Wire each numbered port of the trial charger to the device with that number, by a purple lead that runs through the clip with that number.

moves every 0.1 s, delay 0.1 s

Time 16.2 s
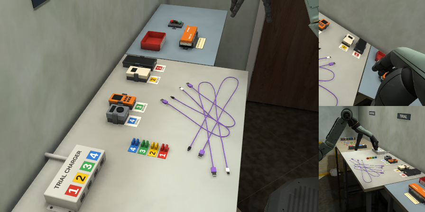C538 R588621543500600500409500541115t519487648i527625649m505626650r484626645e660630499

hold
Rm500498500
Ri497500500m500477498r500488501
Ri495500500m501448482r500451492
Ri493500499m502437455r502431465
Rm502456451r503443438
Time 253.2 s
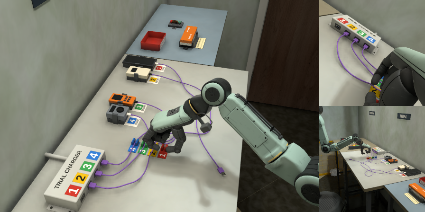C538 R506682422491599490402493517007t522537629i524574631m508552590r486548580e602659374

R562501490499481499500t500500499i500497499m500500499r500500499
R560502491500482499500t500500499i499500500m499500500r501500500
R556503492500484498500i500499500
R540508494499488498500t500504499i500497499m500500499r500500499
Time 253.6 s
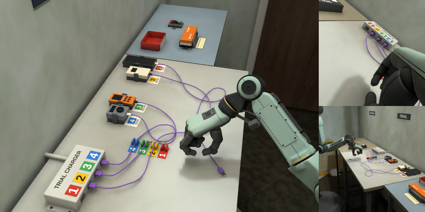C538 R533682418493599489401492490006t522537628i524573630m508552589r487548579e612661367

R522513496499493499500t500500501i500501500m501500500r499500500
R509510498t500501501m500500501
Rm500500501r500500501
R500501500500499499500
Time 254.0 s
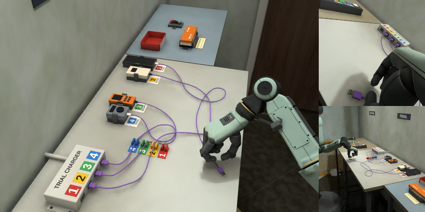C538 R545686416495599488403492479005t522538629i524573630m508552589r486548579e614661363

hold
hold
R501507501
R502514502499500499500
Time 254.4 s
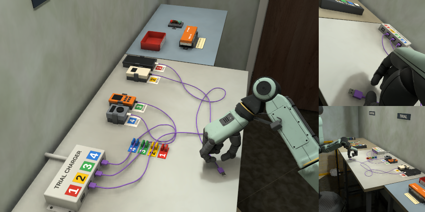C538 R545686416496599488403493478005t522539629i524574630m508552590r487548580e614661363

R501515501
R501513501
R501509500
R500506500
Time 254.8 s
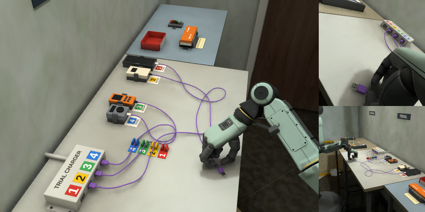C538 R546692416497599487403494478005t522539629i524574630m508552590r487548580e614661362

R500503500
R500501500
hold
hold
Rt500504500i500497500
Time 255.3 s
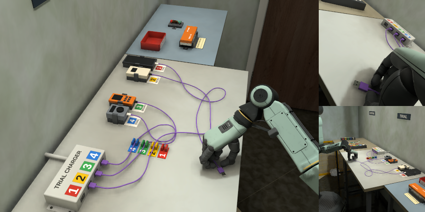C538 R546694416497599487403494478005t522539629i524574630m508552590r487548580e615661362

Rt500505500i500495500
Rt500505500
Rt500503500i501495500
Rt500503500i501495500
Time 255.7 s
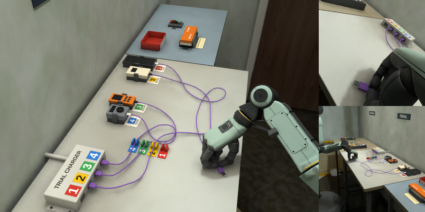C538 R546694416497599487403494478000t522544629i524569631m508552590r487548580e615661362

Rt500503500i501495500
Rt500504500i500496500
R500501500t500504500i500497500
Rt500500499i500499499
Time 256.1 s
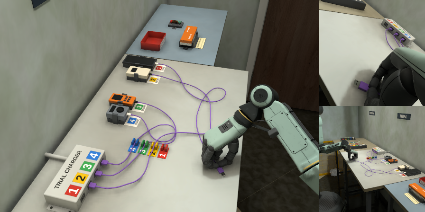C538 R546694416497599487403494478000t522547629i525564631m508552590r487548580e615661362

Rt501503497i501496497m500500498r500500498
Rt501506496i501493496m500499496r500500496
Rt501507496i501493496
Rt501508496m500500496r500500496
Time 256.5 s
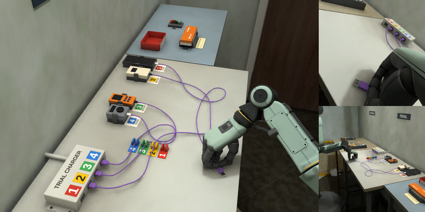C538 R546694416497599487403494478000t522547629i525564630m508552587r487548577e615661362

R499494500i501492496m500500496r500500497
R496484501500501500500m500500496r500500497
R486480504500505500500m500500496r500501497
R473486508500511500500
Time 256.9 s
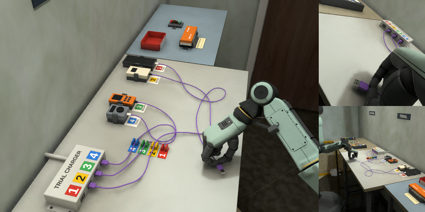C538 R544690417496599487402494480000t522547629i525564631m508552582r487548573e614661363

R464492511500516501500t501509496m500500496r500501497
R461496513500518501500
R461498513500519501500i502492495m500501497r500501497
R461498513500519501500
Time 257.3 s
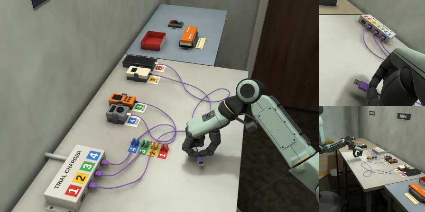C538 R528686422494599488400494503000t522547629i525564631m508552577r487550569e611661367

R463498512500516501500
R465499512501511501500t501509495m500501499r500501499
R467500511501507501500
R469500511501505501500
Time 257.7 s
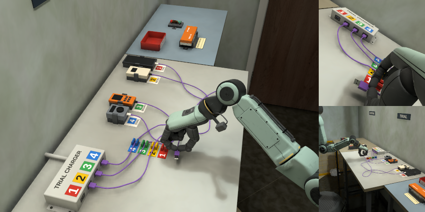C538 R512686427491599489403494524000t523547629i526564631m508553576r487551567e605660372

R472500510501505501500
R476502507500505501500
R485503503500504501500
R498503498501503501500
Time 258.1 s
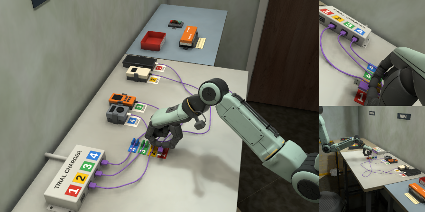C538 R501686431490599490405493531000t523547629i526564631m508554575r487551567e598658377

R506503495501502500500
hold
hold
hold
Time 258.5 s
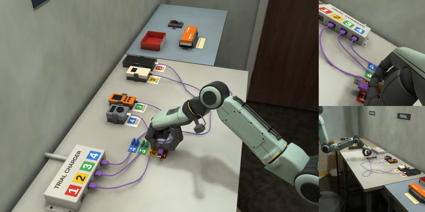C538 R502687430489599491406493533000t523547629i526564631m508554575r487551567e600659376

hold
hold
R502504499497500501500
R503509498495501502500
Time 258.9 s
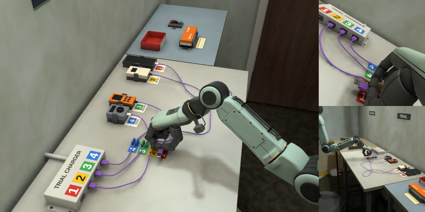C538 R502687430489599490406493533000t523547629i526564631m508554575r487551567e600659376

R502511498496501502500
R501510498
R499508495
R497506491
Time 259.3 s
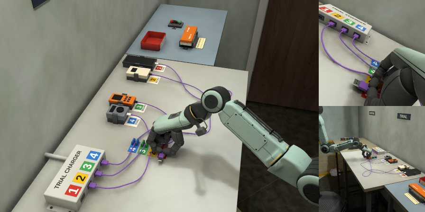C538 R502692429487598486406492534000t523547629i526564631m508554575r487551567e601659375

R496503487499500500500
R496501485498501500500
R496500483497502501500
R495499481497503501500
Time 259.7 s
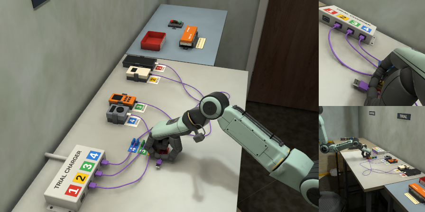C538 R501693423487598484407493535000t523547629i526564631m508554575r487551567e602660373

R495499481497503501500
R496500484497502502500
R498500491498501501500
hold
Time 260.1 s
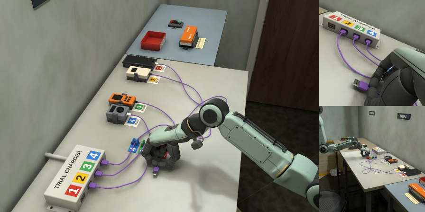C538 R499693415484597480408493539000t523547629i526564631m508554575r487551567e605660370

hold
hold
R497500490499504500500
R495499480499508501500
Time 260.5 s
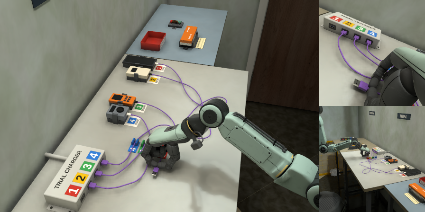C538 R498693415484597480409493540000t522547629i526564631m508554575r487551567e605660370

R494499475499510501500
R493499473499511501500
R492500473499511500500
R492500474499512500500
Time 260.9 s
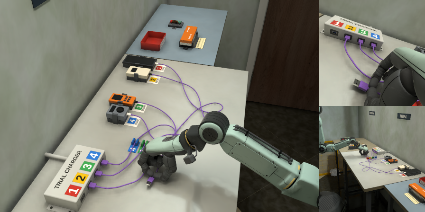C538 R495692403480596481416493554000t523547629i526564631m508554575r487551567e609660366

R490499474499516501500
R488498474499519501500
R486497476499520500500
R485497478500521500500
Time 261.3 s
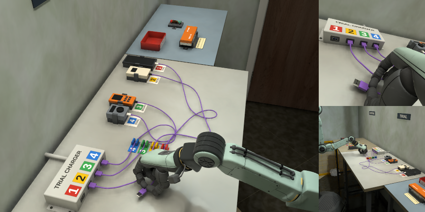C538 R490692392475596486432493573000t523547629i526564631m508554575r487551567e610661364

R484498478500523500500
R483498478500525499500
R481497481500526498500
R479497486500526497500
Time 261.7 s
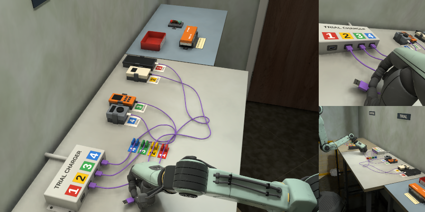C538 R483691383472596496463493593000t522547629i526564631m508554575r487551567e600660363

R478498490500526496500
R477498494500526495500
R478498496500525495500
R479498497499523495500
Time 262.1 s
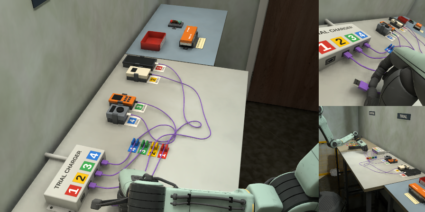C538 R473690380478597506502494600000t522547629i526564631m508554575r487551567e576653358

R480498497499520495500
R481498499499517496500
R483499500499513496500
R485499501498507496500
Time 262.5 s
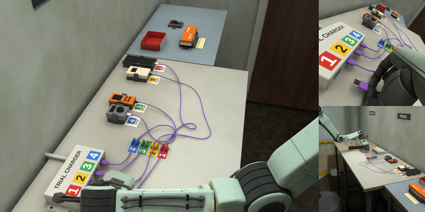C538 R465689379487599511531494595000t522547629i526564631m508554575r487551567e554641354

R487499502498503496500
R489499504498501496500
R491499503499500497500
hold
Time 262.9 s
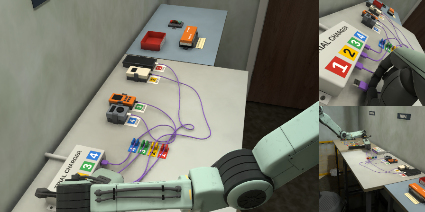C538 R460689380494599509535494593000t522547629i526564631m508554575r487551567e543631355

hold
hold
R498499501499500500500
R497499501498501500500
